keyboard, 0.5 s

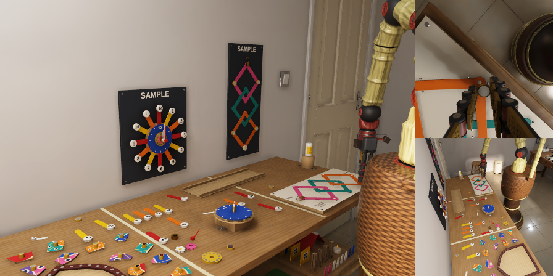R 664 475 1448, -1 100 0, -2 0 -100, 20. Base. Camera 527, 0 21 98, 100 -1 0

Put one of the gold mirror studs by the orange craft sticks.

> d5 f2 w3 x2
